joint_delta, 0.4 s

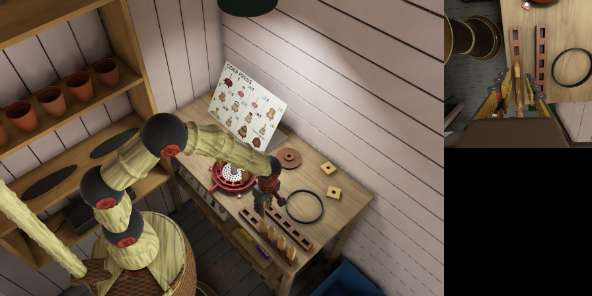R joints 76 2 44 95 1 40 -110, 153 -473 198, 1 1 -100, 55 -83 -1, 28. Torso joints 435. Base. Camera -498 -314 1442, 61 -2 -79, -9 -99 -5

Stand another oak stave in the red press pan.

R507520516495492467484500 B500500500
